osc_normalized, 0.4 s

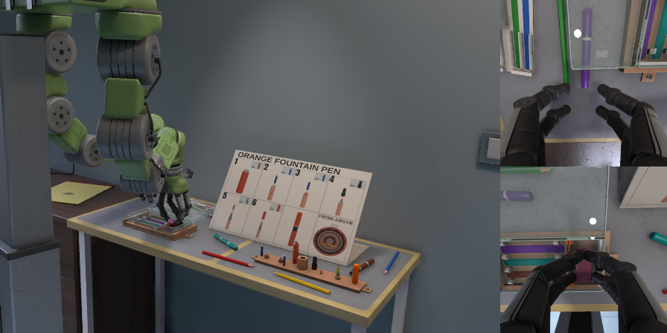R 419 73 53, 12 3 -99, 21 -98 0, 0, tips 18 -6 146, 18 7 146, -18 18 146, -18 -18 146. L 492 304 54, 0 0 -100, -99 -16 0, 39, tips 18 27 147, 18 -28 147, -18 -28 147, -18 27 147. Base. Camera -533 -1155 598, 70 67 -23, 70 -72 4

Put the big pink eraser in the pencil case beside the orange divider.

[0.004, 0.000, -0.036, 0.004, -0.002, 0.001, 1.00, 0.000, 0.000, 0.000, 0.000, 0.000, 0.000, 0.000, 0.000, 0.000, 0.000, 0.000, 0.000, 0.000, 0.000, 0.000, 0.000, 0.000, 0.000, 0.39, 0.000, 0.000, 0.000, 0.000, 0.000, 0.000, 0.000, 0.000, 0.000, 0.000, 0.000, 0.000, 0.000, 0.000, 0.000]
